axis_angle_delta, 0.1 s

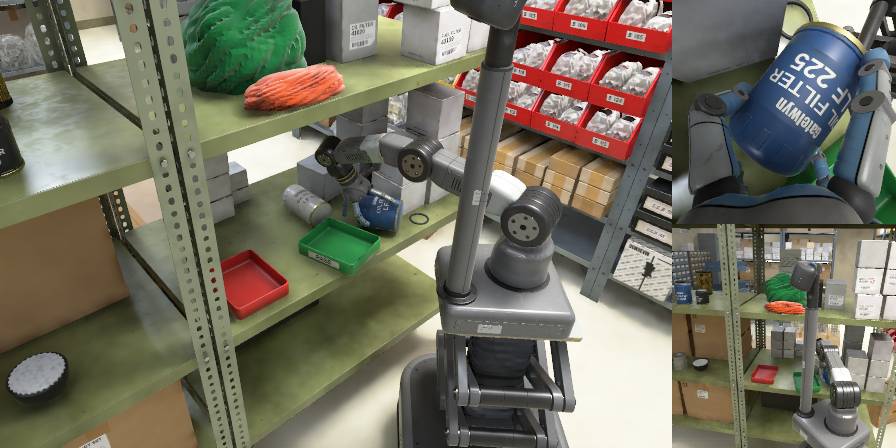R 318 346 51, 9 -51 -86, -94 25 -25, 85, tips 0 -51 123, 90 0 113, 0 47 123, -90 0 113. Camera -916 351 861, 82 6 -57, 8 -100 0

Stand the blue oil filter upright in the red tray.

position: 0.0 0.0 0.0; rotation: -0.26 -0.73 0.63 0.1; gripper: 7.0; thumb: 0.0 2.1 -0.3; index: -0.5 0.0 0.4; middle: 0.0 -2.8 -0.6; ring: 0.6 0.0 0.4
